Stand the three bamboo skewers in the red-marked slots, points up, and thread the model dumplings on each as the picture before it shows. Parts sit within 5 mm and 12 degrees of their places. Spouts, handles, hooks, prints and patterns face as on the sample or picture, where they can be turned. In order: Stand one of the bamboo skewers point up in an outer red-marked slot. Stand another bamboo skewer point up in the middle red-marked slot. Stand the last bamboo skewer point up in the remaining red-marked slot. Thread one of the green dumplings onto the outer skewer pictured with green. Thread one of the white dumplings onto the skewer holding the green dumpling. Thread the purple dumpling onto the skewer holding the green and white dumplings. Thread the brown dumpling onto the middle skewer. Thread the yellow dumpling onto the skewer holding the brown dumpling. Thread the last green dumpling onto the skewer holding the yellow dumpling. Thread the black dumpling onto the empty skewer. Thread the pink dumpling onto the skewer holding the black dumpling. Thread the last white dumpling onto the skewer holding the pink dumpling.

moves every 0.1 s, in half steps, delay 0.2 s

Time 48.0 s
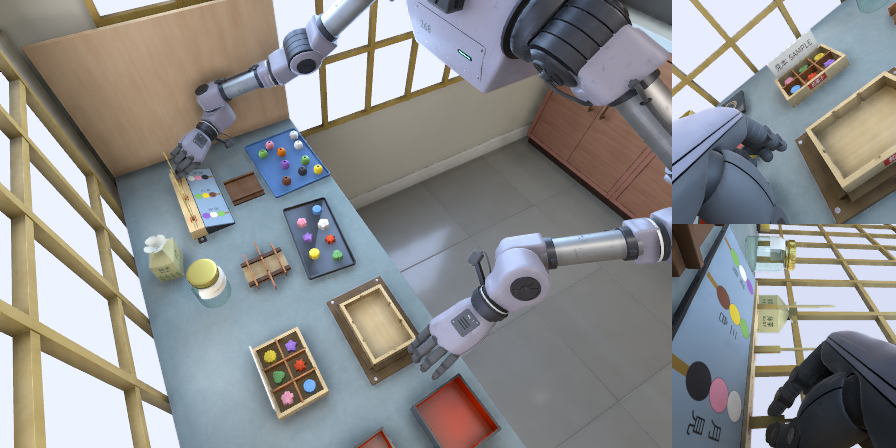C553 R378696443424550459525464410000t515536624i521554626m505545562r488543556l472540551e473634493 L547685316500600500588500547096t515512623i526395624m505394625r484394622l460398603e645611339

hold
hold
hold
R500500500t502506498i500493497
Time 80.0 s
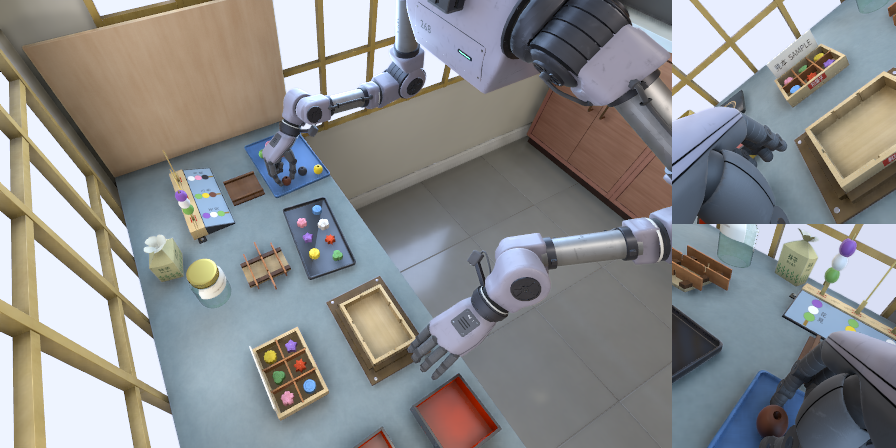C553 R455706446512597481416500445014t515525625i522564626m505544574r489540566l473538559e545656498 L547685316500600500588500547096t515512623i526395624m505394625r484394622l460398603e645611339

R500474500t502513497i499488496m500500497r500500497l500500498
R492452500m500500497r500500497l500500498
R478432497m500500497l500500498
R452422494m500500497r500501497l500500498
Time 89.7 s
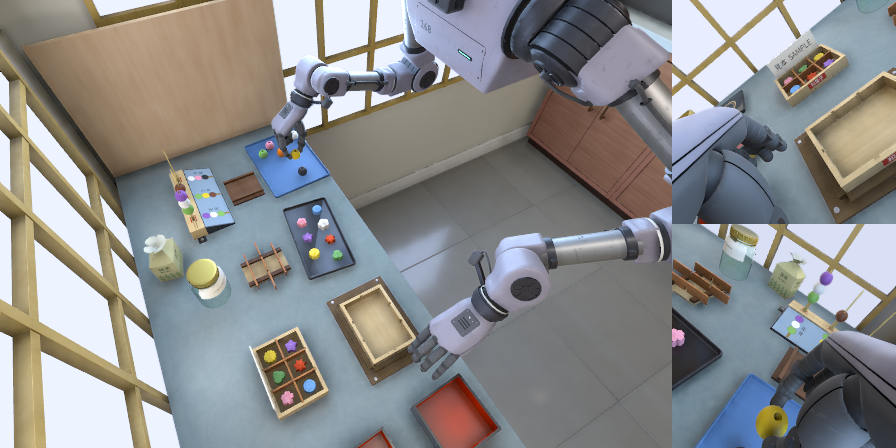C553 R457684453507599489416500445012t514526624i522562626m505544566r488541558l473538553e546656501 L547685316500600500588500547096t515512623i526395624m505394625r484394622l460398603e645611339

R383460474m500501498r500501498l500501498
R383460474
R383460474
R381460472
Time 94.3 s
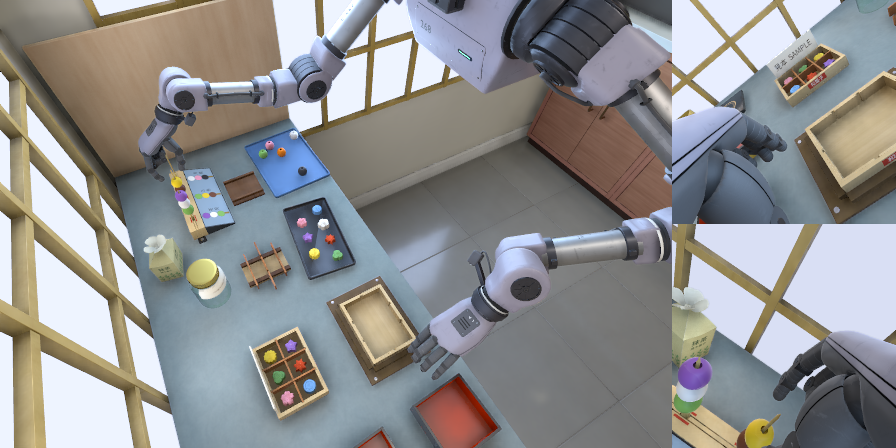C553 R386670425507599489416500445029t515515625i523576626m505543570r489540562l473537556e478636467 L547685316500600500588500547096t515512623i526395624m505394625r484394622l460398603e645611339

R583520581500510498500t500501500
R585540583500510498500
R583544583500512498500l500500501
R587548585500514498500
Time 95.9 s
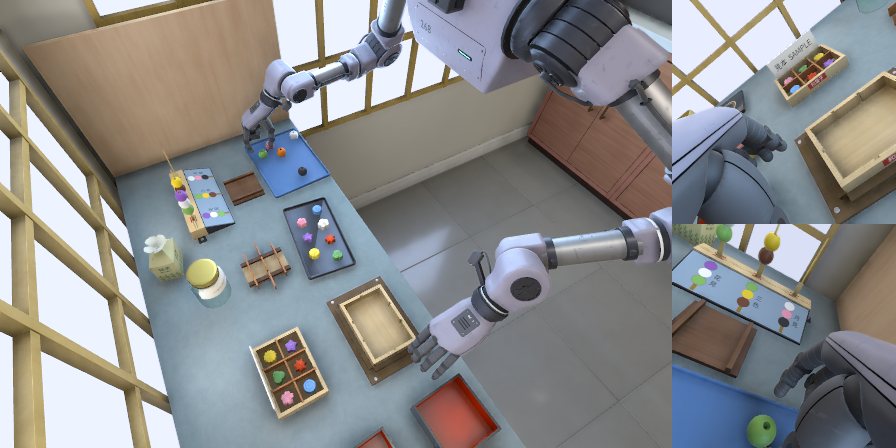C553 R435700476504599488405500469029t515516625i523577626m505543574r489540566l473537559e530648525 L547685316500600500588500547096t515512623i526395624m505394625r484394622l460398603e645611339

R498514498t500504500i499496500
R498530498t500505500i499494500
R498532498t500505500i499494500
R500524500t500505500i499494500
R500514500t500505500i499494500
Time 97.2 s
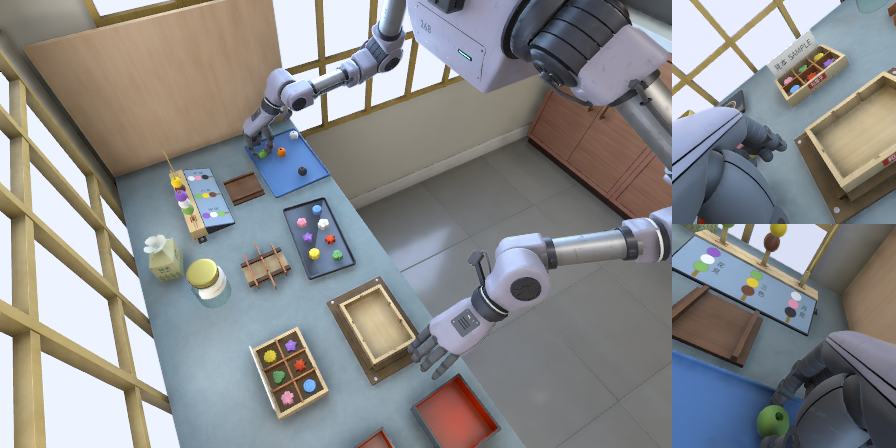C553 R435706476504599488405500469013t514526625i522563626m505543573r489540565l473537559e530650521 L547685316500600500588500547096t515512623i526395624m505394625r484394622l460398603e645611339

R498460498m500500497r500500497l500500498
R484434487500498500500m500500497l500500498
R469418473498494500500t503513497m500500497r500500497l500500498
R450414452500490500500m500500497l500500498
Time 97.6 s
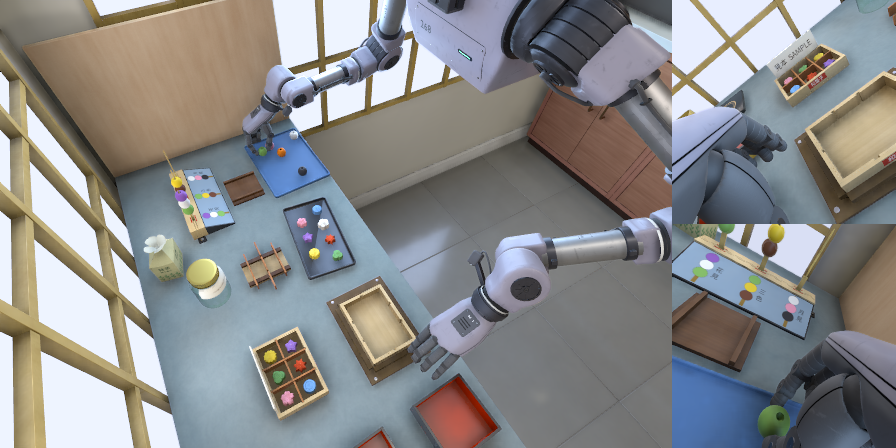C553 R434700475504599488405500469012t514527624i522563626m505544569r489540561l473537556e528649523 L547685316500600500588500547096t515512623i526395624m505394625r484394622l460398603e645611339

R434420434500488500500m500500497r500501497l500501498
R425432423500486498500
R419438421500486500500m500501497r500501498l500501498
R419440421500486500500
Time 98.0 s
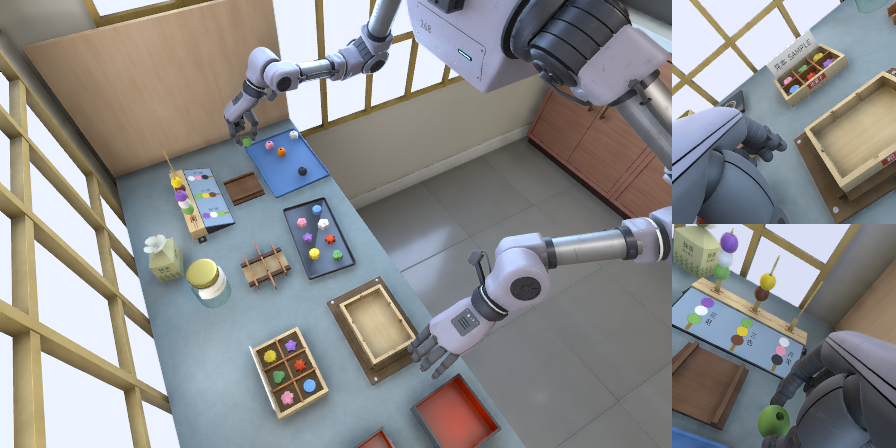C553 R423683464505599488408500462012t514527625i522563626m505544565r488541558l473538553e512652511 L547685316500600500588500547096t515512623i526395624m505394625r484394622l460398603e645612339

R417442421500484500500
R415450419500486500500t503513497r500501499l500501499
R413458421500488500500
R417472427500490502500
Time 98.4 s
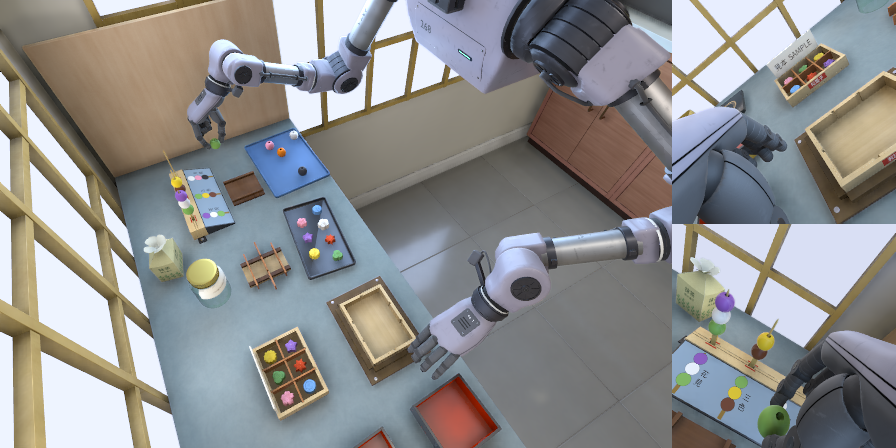C553 R405670447507599489413500451012t514527625i522563626m505545563r488541557l473539552e492648487 L547685316500600500588500547096t515512623i526395624m505394625r484394622l460398603e646612339

R422484435500492502500
R440496452
R463502471
R482504487
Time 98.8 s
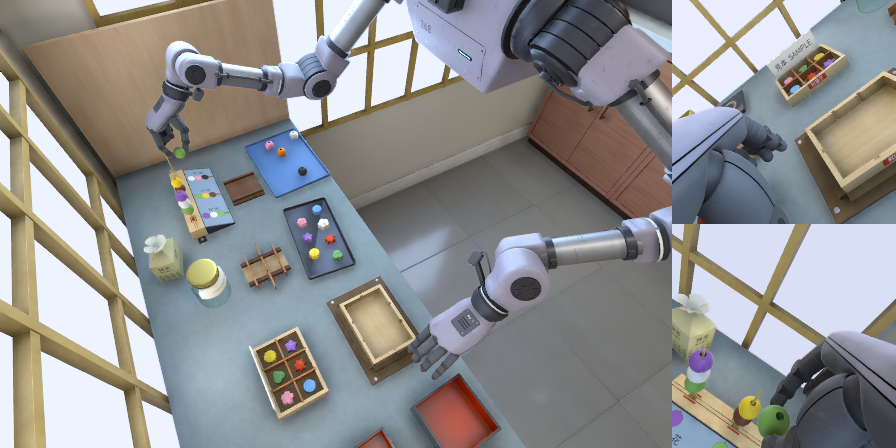C553 R388665431508599489417501445012t514527625i522563626m505545563r488542556l472539551e478637471 L546685316500600500588500547096t515512623i526395624m505394625r484394622l460398603e645612339

hold
hold
hold
hold
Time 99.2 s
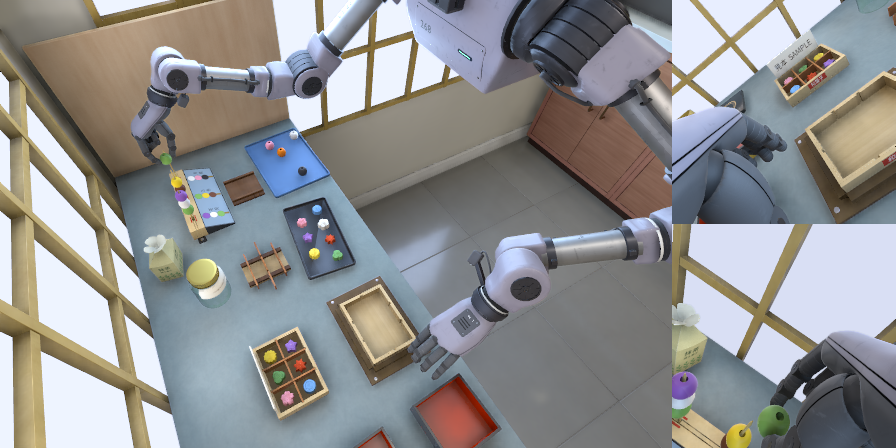C553 R384665428507599489416500445012t514527625i522563626m505545563r488542556l472539551e476635469 L547685316500600500588500547096t515512623i526395624m505394625r484394622l460398603e645611339

hold
R502502494
R504502488
R507504484
R505504486
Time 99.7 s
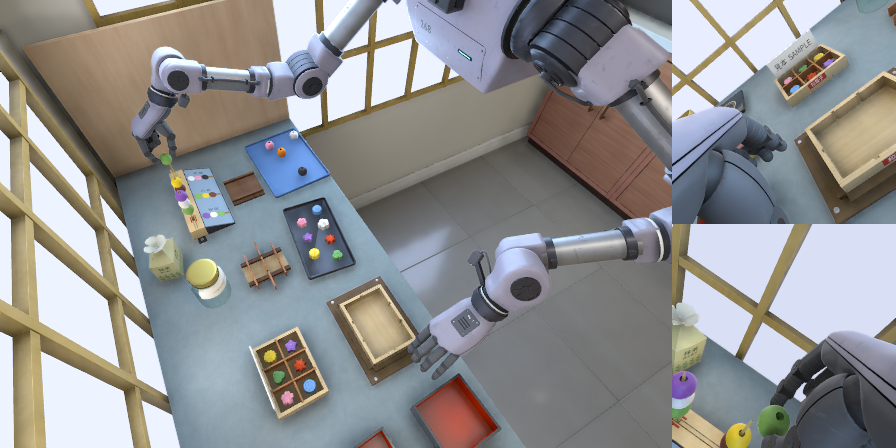C553 R385666428507599489416500445012t514527625i522563626m505545563r488542556l472539551e477635468 L547685316500600500588500547096t515512623i526395624m505394625r484394622l460398603e645611339

R502508490
R500508494
R500514498
R500520500
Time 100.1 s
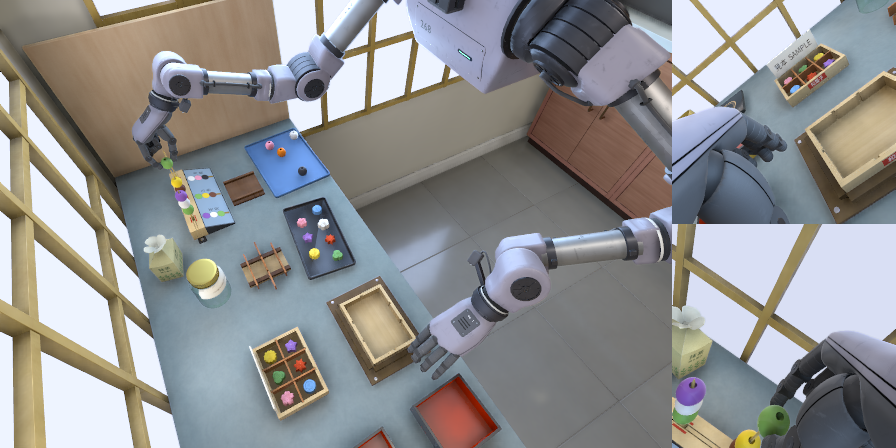C553 R385667425507599489416500445012t514527625i522563626m505545563r488542556l472539551e477636466 L547685316500600500588500547096t515512623i526395624m505394625r484394622l460398603e645611339

R502530500
R500536500
R500536502
R500528502
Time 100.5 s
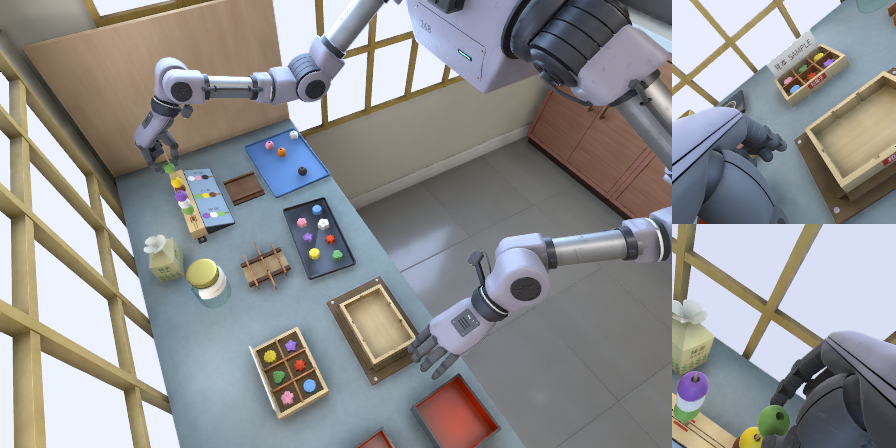C553 R386672425507599489416500445012t514527625i522563626m505545563r488542556l472539551e478636466 L547685316500600500588500547096t515512623i526395624m505394625r484394622l460398603e645611339

R500514500
hold
R500500500
hold
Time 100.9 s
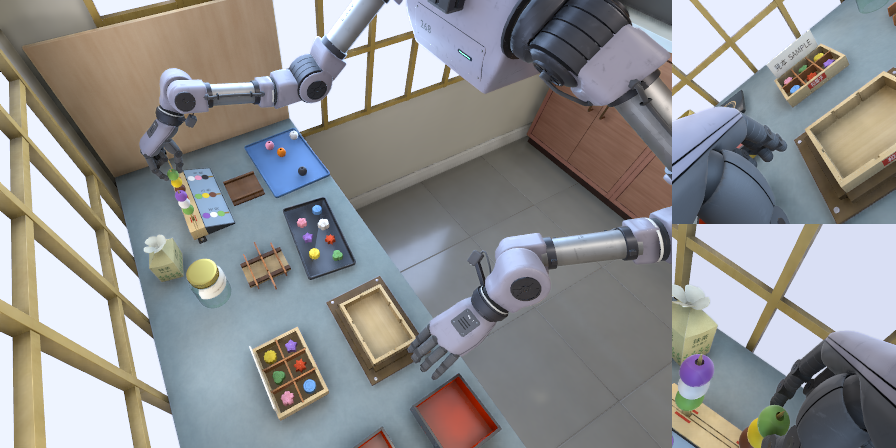C553 R386677425507599489416500445012t514527625i522563626m505545563r488542556l472539551e479637467 L547685316500600500588500547096t515512623i526395624m505394625r484394622l460398603e645611339

Rt503510498i499490497r500501500l500501500
R500500500t501503499i500497499r500501500
R500502500500498500500t500499500i500501500r500499500l500499500
Rr500499500l500499500
Rt500499500i500501500
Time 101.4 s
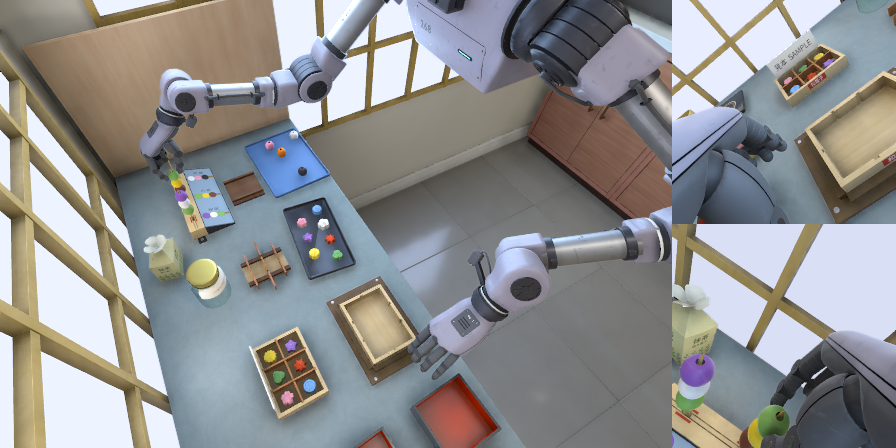C553 R386677425507599489416500445013t515526625i522564626m505545563r488543556l472540551e479637467 L547685316500600500588500547096t515512623i526395624m505394625r484394622l460398603e645611339

R500500500
R500498500t500497500i500503500
R500482500t500494500i501507500m500499503r500499503l500499502
R502464500500502500500t500492500i501509500m500499507r500499505l500499504
R516446507t501492500i501509500m500498507r500500506l500499505
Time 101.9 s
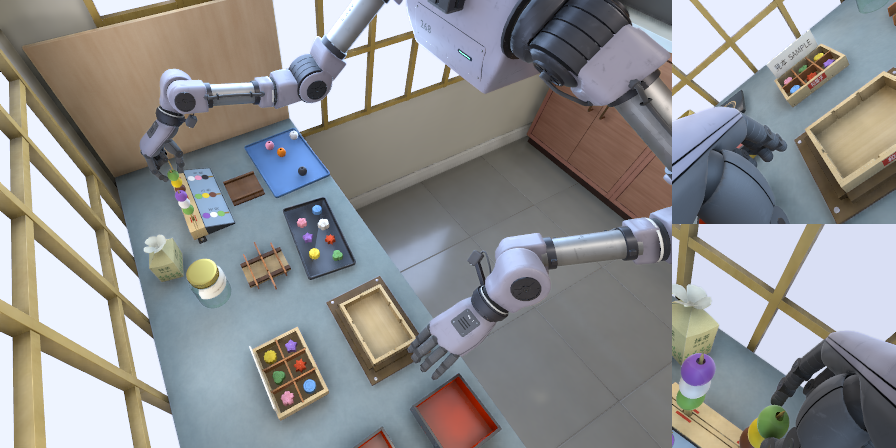C553 R386676425507599489417500445019t514522625i522568626m505544563r488542556l473539551e479637467 L547685316500600500588500547096t515512623i526395624m505394625r484394622l460398603e645611339

R536444513t501496500m500500506r500499506l500499505
R567474526498500498500m500500505r500499505l500500504
R597510536l500500503
R613532542496500498500r500500502
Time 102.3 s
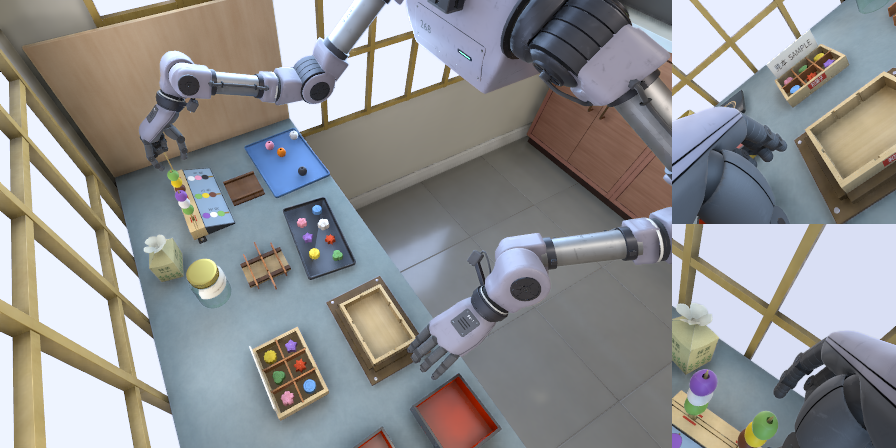C553 R393666428507599489416500446029t515515625i523577626m505543572r489540564l473538557e483641470 L546685316500600500588500547096t515512623i526395624m505394625r484394622l460398603e645611339

R615538542496500496500
R611538542496500496500
R609538542496498496500
R609538542496498496500
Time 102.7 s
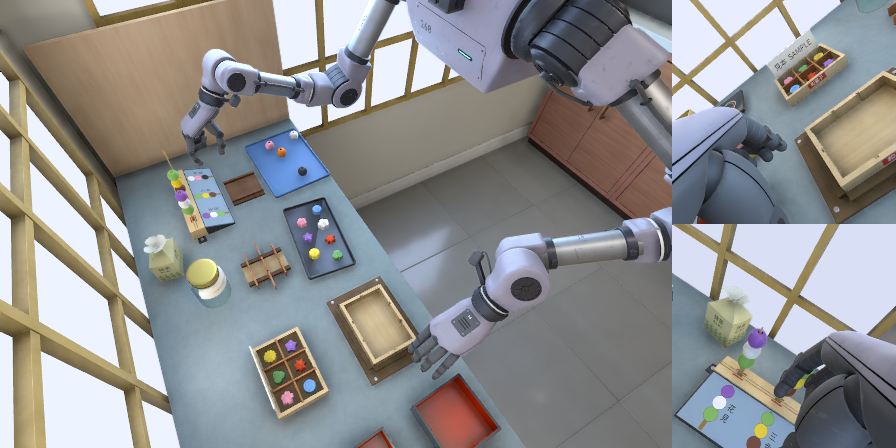C553 R417673437508599486416499446030t515515625i523577626m505543574r489540566l473538559e504653484 L546685316500600500588500547096t515512623i526395624m505394625r484394622l460398603e645611339

R611540542496500496500
R611538540496500496500
R611538540496500496500
R607542542496500496500
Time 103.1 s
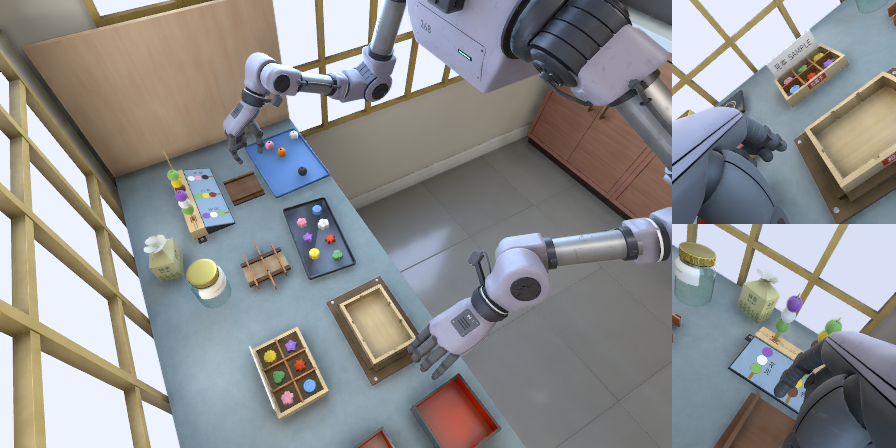C553 R440681446510598484416500446030t515515625i523577626m505543574r489540566l473538559e527657498 L547685316500600500588500547096t515512623i526395624m505394625r484394622l460398603e645611339

R603546540
R585554533496498498500
R565560522
R537556515498500498500
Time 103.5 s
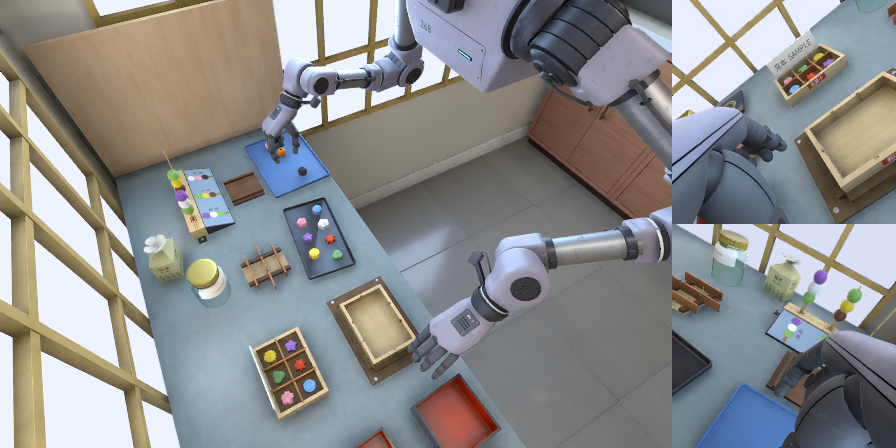C553 R462691454512598482416500445030t515515625i523577626m505543574r489540566l473538559e549653510 L547685316500600500588500547096t515512623i526395624m505394625r484394622l460398603e645611339

R516542507
R504522502
hold
hold
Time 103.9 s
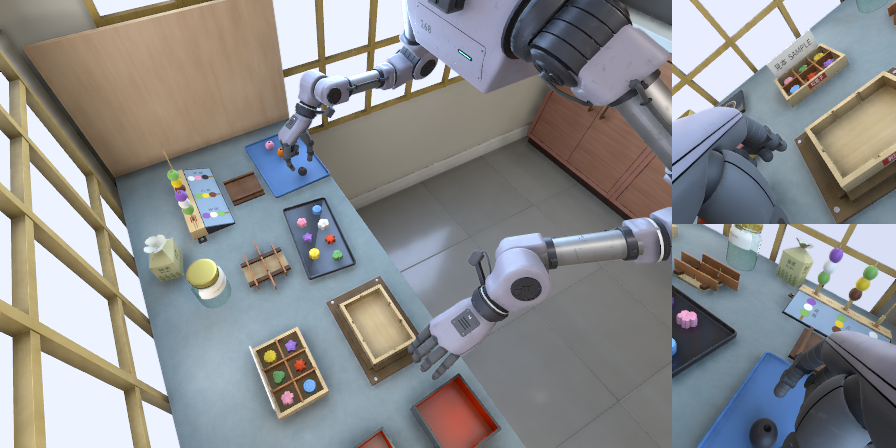C553 R467700456512597481416500445030t515515625i523577626m505543574r489540566l473538559e555651512 L547685316500600500588500547096t515512623i526395624m505394625r484394622l460398603e645611339

hold
R498514498t500502500i500497500
R496530498t500505500i500494500
R498532498t500505500i500493500
R500524500t500505500i500493500
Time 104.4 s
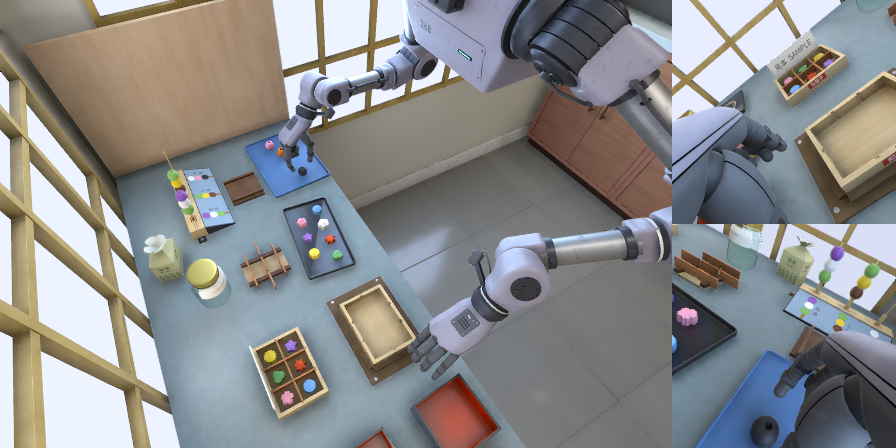C553 R467702456513597481416500445028t515516625i523576626m505543574r489540566l473538559e555651511 L547685316500600500588500547096t515512623i526395624m505394625r484394622l460398603e645611339

R500514500t500505500i499493500
R500506500t500505500i500493500
Rt500505500i500493500
Rt500505500i499493500
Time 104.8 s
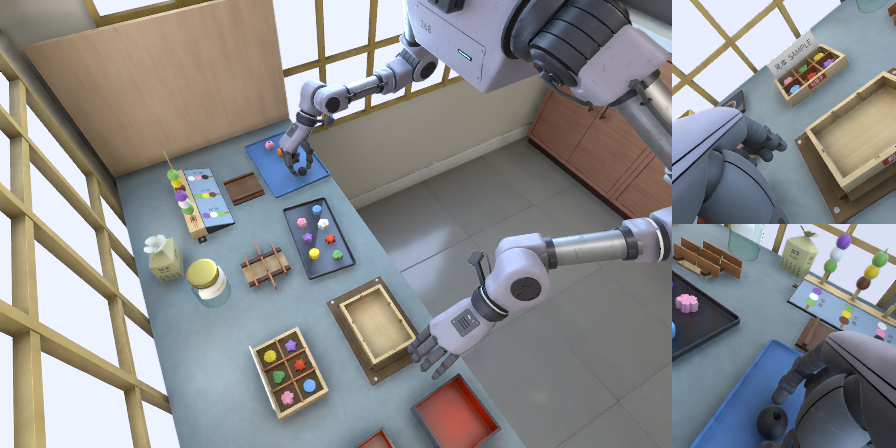C553 R467706456513597481416500445017t515522625i522567626m505543574r489540566l473538559e555651510 L547685316500600500588500547096t515512623i526395624m505394625r484394622l460398603e645611339

Rt500503499i500496498
Rt501507498i500492497m500500499r500500499l500500499
Rt501512497i499489496m500500497r500500497l500500497
R500498500t502513497i499488496
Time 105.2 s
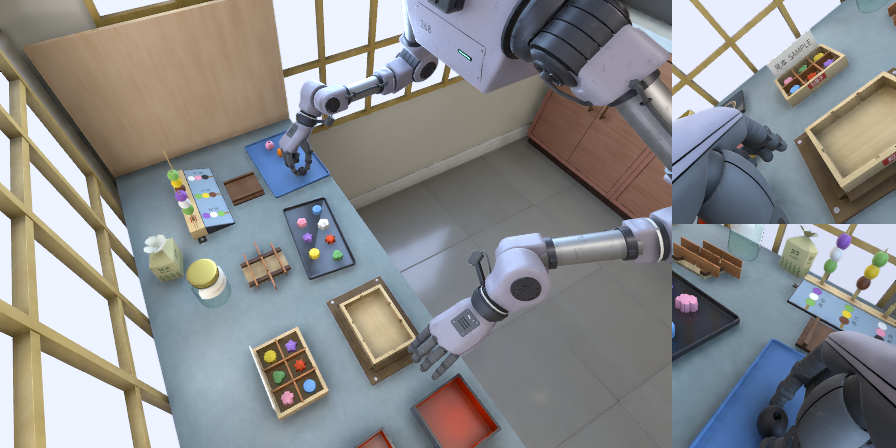C553 R467706456513597481416500445014t515524625i522563626m505543574r489540566l473538559e555651510 L547685316500600500588500547096t515512623i526395624m505394625r484394622l460398603e645611339

R500482500t502513497m500500497r500500497
R496462500i499488496m500500497r500500497l500500498
R480438501m500500497l500500498
R458422500m500500497r500500497l500500498
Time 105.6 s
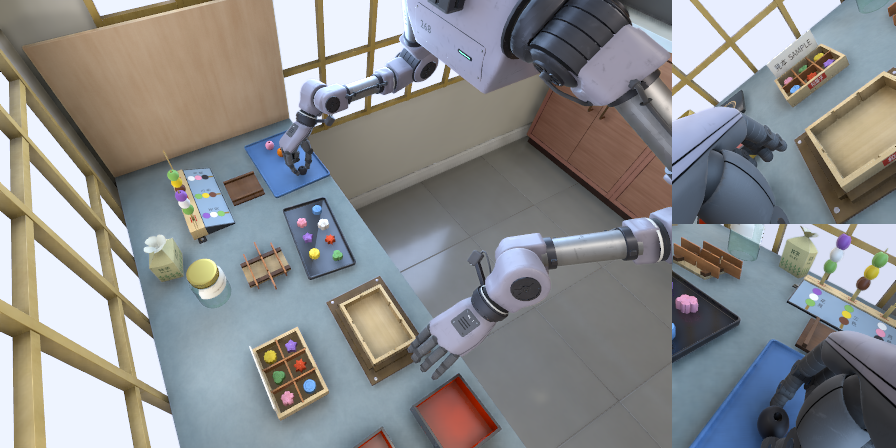C553 R467704456513597481416500445012t514525624i522562626m505543570r489540563l473538556e555651511 L547685316500600500588500547096t515512623i526395624m505394625r484394622l460398603e645611339

R428424501m500500497r500501497l500501498
R404436501
R390448502m500500497r500501497l500501498
R384454502
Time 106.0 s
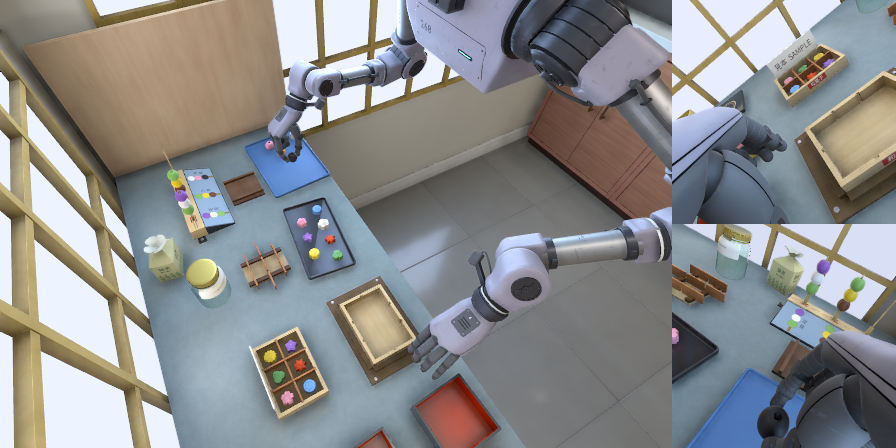C553 R455689456512597481416500445012t514525624i522562626m505543566r488541559l473538553e538652517 L547685316500600500588500547096t515512623i526395624m505394625r484394622l460398603e645611339

R384458502
R384460502t503512497m500501499r500501499l500501499
R382460502
R384460502
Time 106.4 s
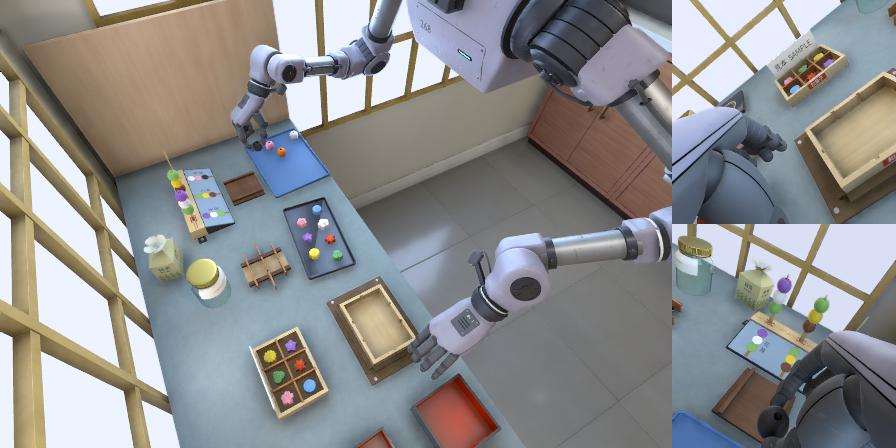C553 R431679456513597481416500445012t514525624i522562626m505543564r488542556l473539552e511649516 L547685316500600500588500547096t515512623i526395624m505394625r484394622l460398603e645611339

R384460500
R386462498
R384466492
R387472484
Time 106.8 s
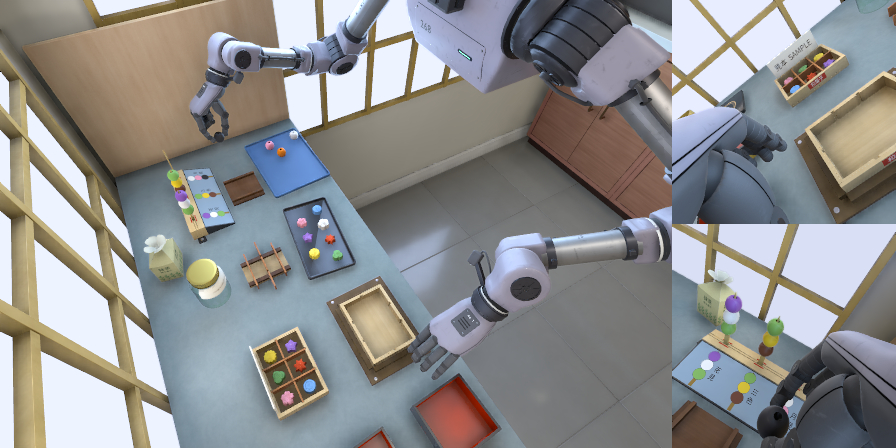C553 R405670456513597480416500445013t514525624i522562626m505544563r488542556l472540551e489643507 L547685316500600500588500547096t515512623i526395624m505394625r484394622l460398603e645611339

R395484470
R411494465
R439500466
R463504475
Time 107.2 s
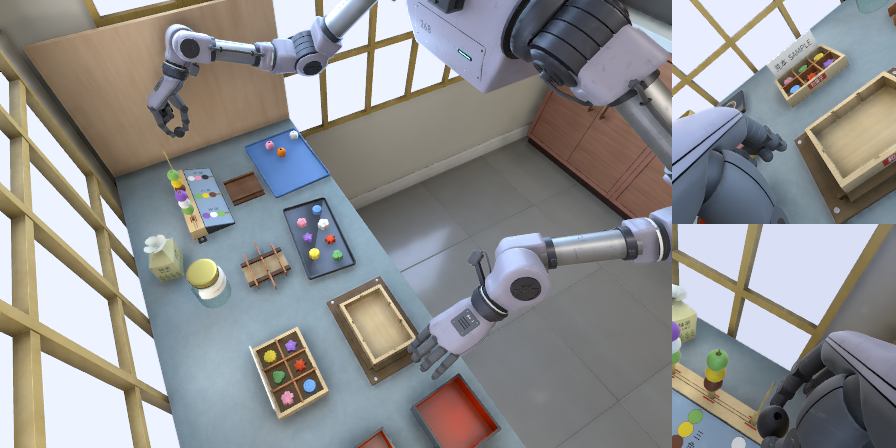C553 R381665452514597480416500445013t514525624i522562626m505544563r488542556l472540551e471632489 L546685316500600500588500547096t515512623i526395624m505394625r484394622l460398603e645612339

R483506485
hold
hold
hold
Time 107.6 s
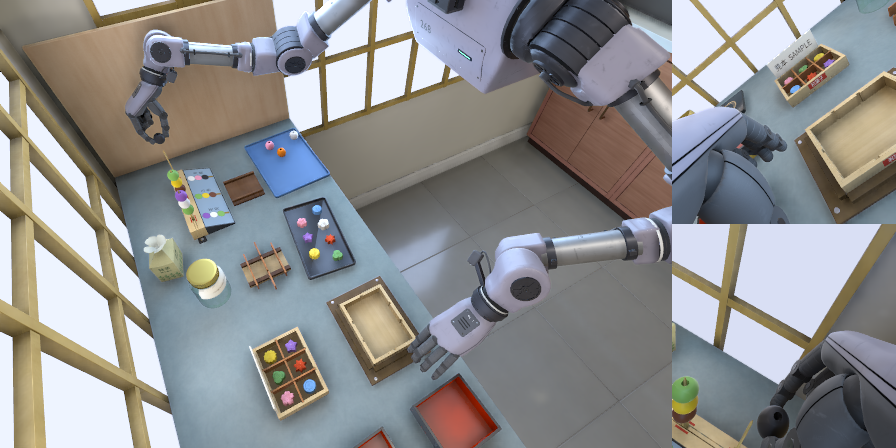C553 R374665447513597481416500445013t514525624i522562626m505544563r488542556l472540551e467627483 L547685316500600500588500547096t515512623i526395624m505394625r484394622l460398603e645611339

R502502492
R505502484
R507504482
R507506484
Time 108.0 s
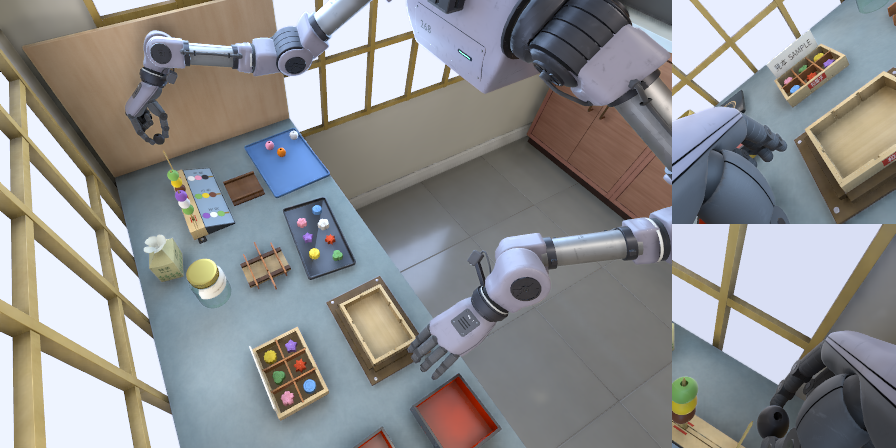C553 R374666446513597481416500445013t514525624i522562626m505544563r488542556l472540551e467628482 L547685316500600500588500547096t515512623i526395624m505394625r484394622l460398603e645611339

R504508490
R502508494
R500514498
R500520500
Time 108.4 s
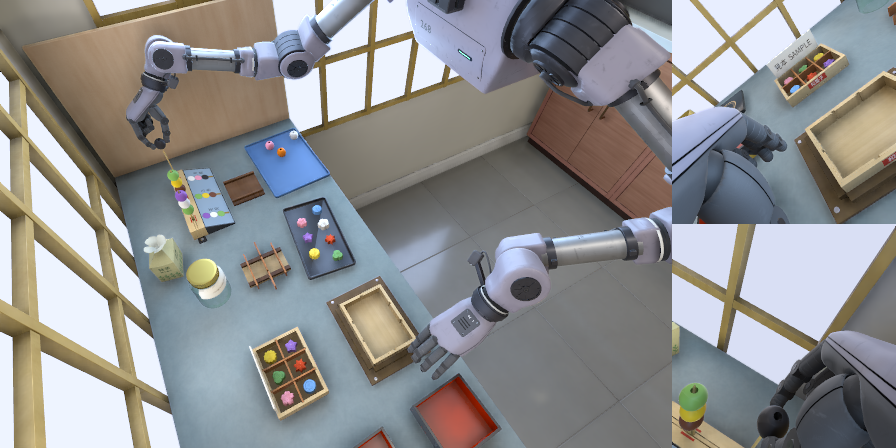C553 R376667443512597481416500445013t514525624i522562626m505544563r488542556l472540551e468629481 L547685316500600500588500547096t515512623i526395624m505394625r484394622l460398603e645611339

R500530500
R500540500
R500550500t504512497m500501499r500501500
R500560500
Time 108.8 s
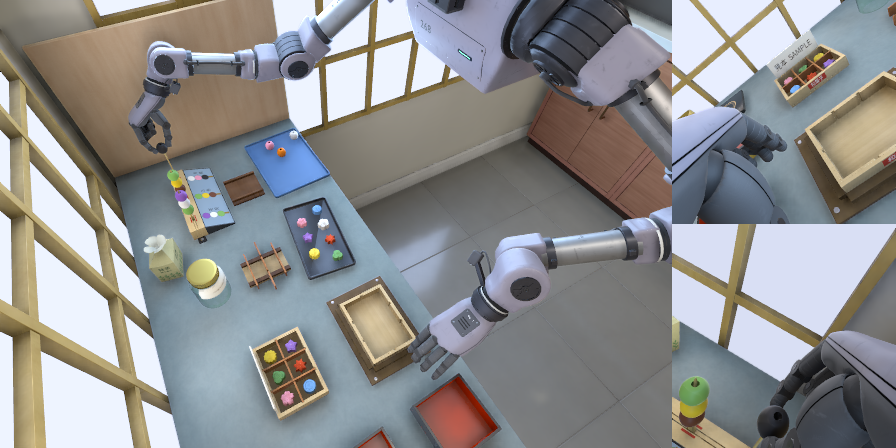C553 R376672443513597481416500445013t514525624i522562626m505544563r488542556l472540551e469629480 L547685316500600500588500547096t515512623i526395624m505394625r484394622l460398603e645611339

R500564500
R500560500
R500542500
R500528500
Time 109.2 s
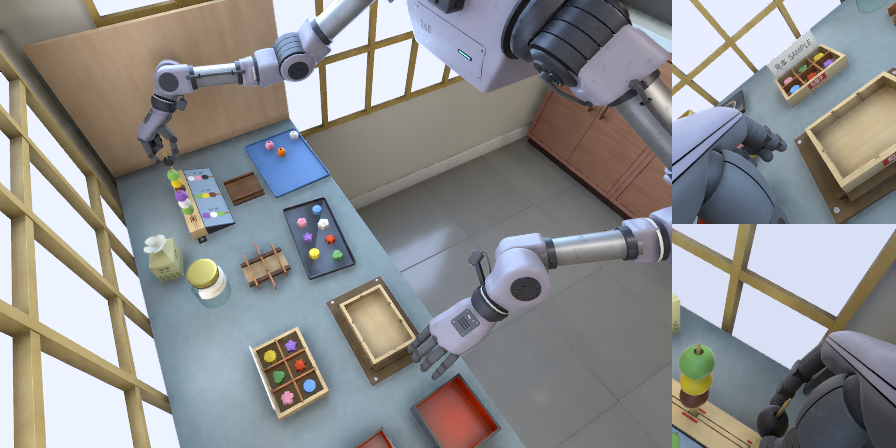C553 R376685443513597481416500445014t516525624i522562626m505545563r488543556l472540551e468629478 L547685316500600500588500547096t515512623i526395624m505394625r484394622l460398603e645611339

R500514500
hold
hold
hold
